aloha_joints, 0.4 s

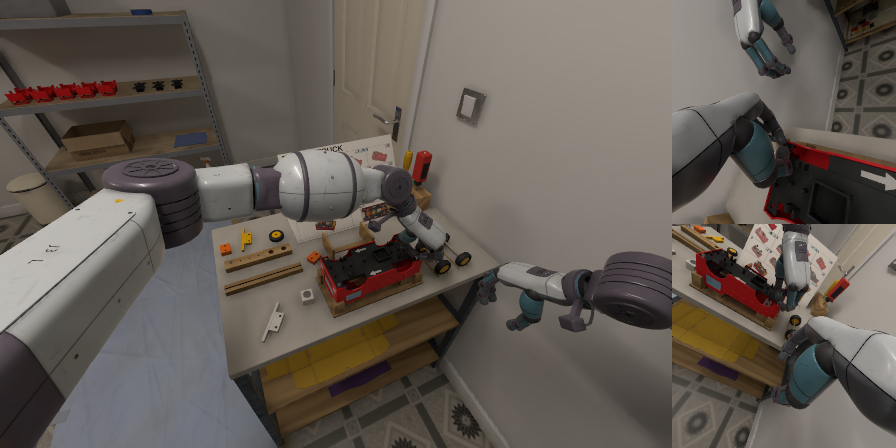R joints 117 88 -118 129 53 -39 36, 535 -362 119, 0 0 -100, 94 35 0, 48, tips 21 24 153, 34 92 154, 9 92 155. L joints 103 13 -97 79 104 -47 -58, 709 -216 104, 23 -5 -97, 37 93 4, 0, tips 24 -44 134, 28 -69 135, 9 -55 82. Torso joints 489. Base. Camera 194 2 663, 76 2 -66, 2 -100 0
[1.791, 0.221, -1.698, 1.383, 1.809, -0.828, -1.014, 0.00, 0.024, -0.044, 0.134, 0.028, -0.069, 0.135, 0.009, -0.055, 0.082, 2.039, 1.531, -2.060, 2.258, 0.928, -0.688, 0.632, 0.40, 0.021, 0.024, 0.153, 0.034, 0.092, 0.154, 0.009, 0.092, 0.155, 0.489, 0.000, 0.000, 0.000]

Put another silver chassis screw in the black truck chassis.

[1.791, 0.221, -1.699, 1.383, 1.808, -0.827, -1.014, 0.05, 0.024, -0.040, 0.133, 0.026, -0.080, 0.135, 0.009, -0.055, 0.091, 2.039, 1.531, -2.060, 2.258, 0.929, -0.688, 0.631, 0.40, 0.021, 0.024, 0.153, 0.034, 0.092, 0.154, 0.009, 0.092, 0.155, 0.489, 0.000, 0.000, 0.000]
